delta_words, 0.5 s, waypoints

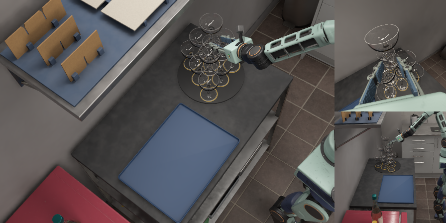R 92 1314 1024, -45 56 70, 84 0 54, 46. Camera 1623, -8 88 48, 100 9 0

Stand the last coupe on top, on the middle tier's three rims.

R right 42 up 24 near 65 tipaway 0 open 39
